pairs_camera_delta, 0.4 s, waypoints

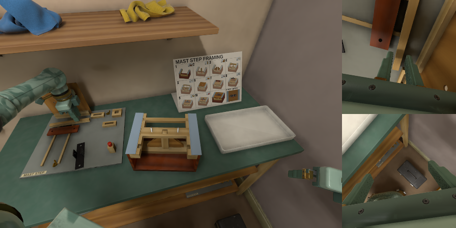R 418 194 431, 14 34 93, 94 25 -23, 110. L -453 12 721, -1 69 72, -22 -70 67, 24. Base. Head 20 46. Camera 588, 0 -69 -72

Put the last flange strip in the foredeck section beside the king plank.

R: position x=+0 y=+0 z=+0 | L: position x=+1 y=+20 z=+23 rotation rx=+0.0 ry=+0.4 rz=-0.4 | base forward=+0 left=+0 turn_left=+0.0
